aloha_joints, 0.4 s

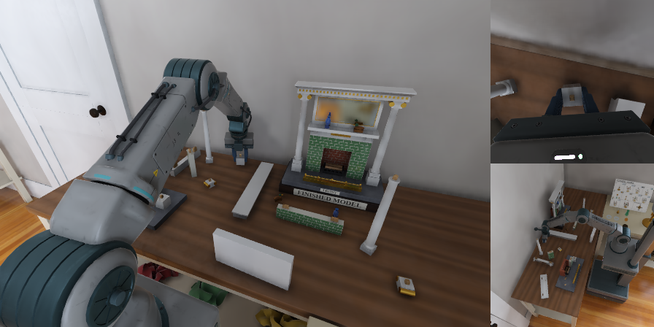R joints -5 61 2 63 1 45 -12, 763 84 31, 20 6 -98, 30 -95 0, 34. Torso joints 528. Base. Camera -16 -258 525, 79 33 -52, 37 -93 -2
[-0.089, 1.056, 0.034, 1.102, 0.013, 0.777, -0.208, 0.30, 0.528, 0.000, 0.000, 0.000]

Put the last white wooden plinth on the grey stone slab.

[-0.127, 0.889, 0.080, 1.254, -0.014, 0.805, -0.288, 0.00, 0.528, 0.000, 0.000, 0.000]
